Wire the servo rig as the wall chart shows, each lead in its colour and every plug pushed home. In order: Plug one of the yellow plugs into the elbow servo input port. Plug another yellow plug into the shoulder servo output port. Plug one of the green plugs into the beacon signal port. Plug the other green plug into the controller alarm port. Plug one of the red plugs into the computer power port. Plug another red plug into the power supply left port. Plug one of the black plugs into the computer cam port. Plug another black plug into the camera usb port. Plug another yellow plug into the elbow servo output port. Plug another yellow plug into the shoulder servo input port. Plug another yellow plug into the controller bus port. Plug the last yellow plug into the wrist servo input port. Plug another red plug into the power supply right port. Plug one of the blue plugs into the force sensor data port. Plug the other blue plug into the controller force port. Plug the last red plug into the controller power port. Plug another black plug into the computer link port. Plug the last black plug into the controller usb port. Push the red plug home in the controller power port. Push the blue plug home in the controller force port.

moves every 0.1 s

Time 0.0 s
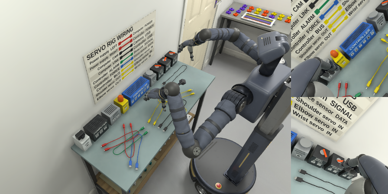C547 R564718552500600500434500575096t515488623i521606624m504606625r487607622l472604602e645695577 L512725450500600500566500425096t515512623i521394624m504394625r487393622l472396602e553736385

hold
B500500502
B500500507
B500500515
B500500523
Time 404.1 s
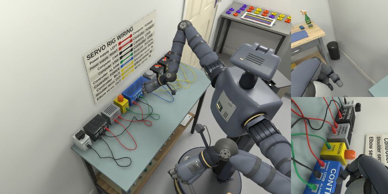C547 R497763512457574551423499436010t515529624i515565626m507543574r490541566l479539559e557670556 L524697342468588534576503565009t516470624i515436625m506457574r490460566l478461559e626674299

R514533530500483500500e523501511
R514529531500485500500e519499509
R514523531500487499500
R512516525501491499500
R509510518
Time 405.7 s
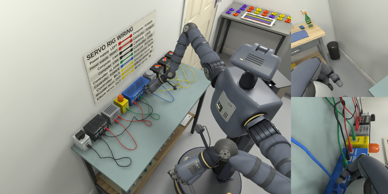C547 R500783531446574540441500420010t515529624i515565626m507543574r490541566l479539559e568678563 L523698341468588534576503565009t516470624i515436625m506457574r490460566l478461559e626674299

hold
Rt500504500i501494500
Rt500505500
Ri501493500
Rt500499500i501493500m500500501
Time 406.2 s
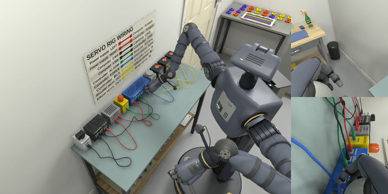C547 R500783531446574540441500420005t515532625i516560626m507543574r490541566l479539559e568678563 L524698341468588534576503565009t516470624i515436625m506457574r490460566l478461559e626674299

Rt501511497i502488496m500500499r500500499
Rt502523492i504478490m500500497r500500497l500500497
Rt504533486i506471484l501500497
Rt503532486m500500497r500500497
Rt503532486i503471485m500500497r500500497l501501498
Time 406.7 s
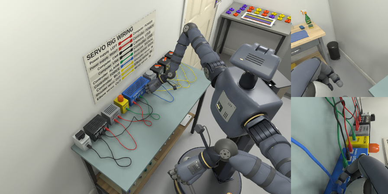C547 R500783531446574540441500420002t515533624i516557625m507543570r490541563l479539556e568678563 L523698341468588534576503565009t516470624i515436625m506457574r490460566l478461559e626674299

Rm500500497l500500498
Ri506471485m500500497r500500497l500500498
Rm500500497r500500497l500500498
hold
Rm500500497r500501497l500501498
hold
R500499500501498499500
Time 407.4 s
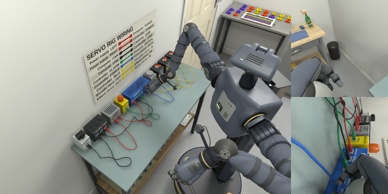C547 R500783531446574539441500419003t515533624i516557625m507543565r491541557l479541552e568678563 L523698341468588534576503565009t516470624i515436625m506457574r490460566l478461559e626674299

R500499501504491497500t505531486m500501498r499501498l500501499
R499499503506485496500
R498500504505489497500
R496500505502495498500
R495500505500494500500
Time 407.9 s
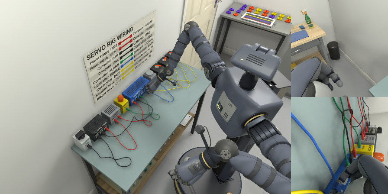C547 R500783532444575535456508411002t519534624i516558626m507545563r490542556l478542551e568675563 L524698341467588534576503565009t516470624i515436625m506457574r490460566l478461559e626674299

R495500506500492501500t500529487r500501500
R493500506499500501500
R492501505499509501500
R492501505500502501500
R494500507501491500500t497528488i506468484m500501500
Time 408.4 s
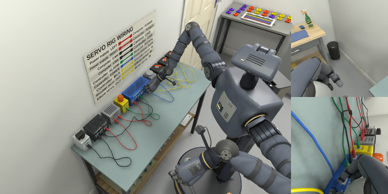C547 R499783532443576532459507409002t520535624i516559626m507545563r490543556l478542551e570677563 L524698341467588534576503565009t516470624i515436625m506457574r490460566l478461559e626674299

R494500507502496501500
R493501505501507501500
R495501502500510501500
R497501501500507502500
R499501500499506502500
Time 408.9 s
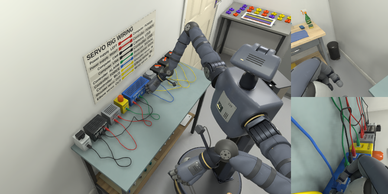C547 R500783532445575536452507413003t519535624i516559626m507545563r490543556l478542551e569676563 L524698341468588534576503565009t516470624i515436625m506457574r490460566l478461559e626674299

R501501499498506502500
R502501499499504502500
R501500499500502501500
hold
hold
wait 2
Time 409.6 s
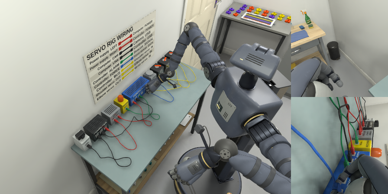C547 R500783531445574538447504415003t516535624i516559626m507545563r490543556l478542551e569677563 L523698341468588534576503565009t516470624i515436625m506457574r490460566l478461559e626674299

hold
R501500499
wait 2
R500500499t499518494i503479492
Rt500503499i501496499
R499499500t500499500i500501500
R500498500t500498500i500503500
R506492496t500497500i500504500
R512482493t500495500i500506500m500499502r500499501l500499501
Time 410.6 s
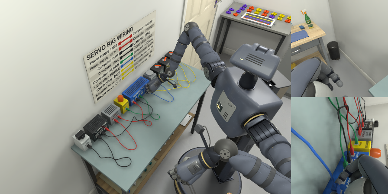C547 R501782531445574538447505415008t516531624i516562626m507545563r490543556l478542551e569675563 L523698341468588534576503565009t516470624i515436625m506457574r490460566l478461559e626674299

R512469496t500496500m500501504r500498504l500499504
R511460502t499498500i499502499m500500505r500499503l500499503
R510457509m499499507r500499507l501499505
R509456515m499497505l501499504e536460487
R510456519m500499503l501499504e546468489
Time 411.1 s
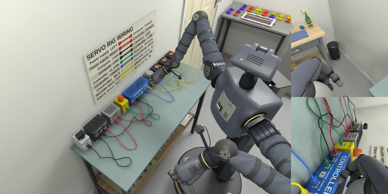C547 R507760533445574538447505415012t515528624i515566625m506544571r490541563l479540557e580654556 L523698341468588534576503565009t516470624i515436625m506457574r490460566l478461559e626674299

R510459518m500500502r500500502e554481494
R508470513m500500502r500500502e544494497
R505482509m500500502l500500501e530501499
R502488507m500500502e526507503
R501488507e534520509
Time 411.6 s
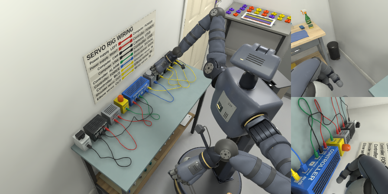C547 R511746540445574538447505415012t515528624i515566625m506543573r490540566l479539559e602650555 L524698341468588534576503565009t516470624i515436625m506457574r490460566l478461559e626674299

R503487506e543537514
R504487506e538539512
R504487509e530531506
R508484515e533532501
R511482521e536535499
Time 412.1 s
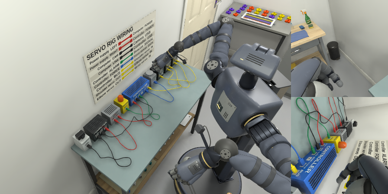C547 R513738545445574538447505415012t515528624i515566625m506543574r490541566l479539559e623669560 L523698341468588534576503565009t516470624i515436625m506457574r490460566l478461559e626674299

R512488521e527526497
R510496516
R505500508
R500500502
R499500500
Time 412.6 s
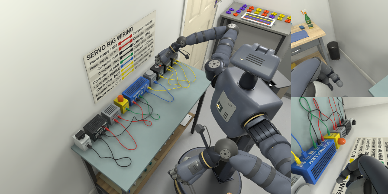C547 R517735552445574538447504415012t515528624i515566625m506543574r490541566l479539559e631677559 L524698341468588534576503565009t516470624i515436625m506457574r490460566l478461559e626674299

hold
hold
hold
R500500501
hold
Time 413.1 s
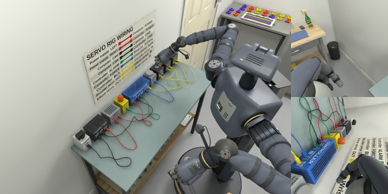C547 R517735552445574538447505415012t515528624i515566625m506543574r490541566l479539559e631677559 L524698341468588534576503565009t516470624i515436625m506457574r490460566l478461559e626674299

R500500501
hold
hold
hold
hold
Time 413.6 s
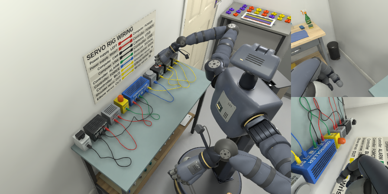C547 R517735552445574538447505415012t515528624i515566625m506543574r490541566l479539559e631677559 L524698341468588534576503565009t516470624i515436625m506457574r490460566l478461559e626674299

done
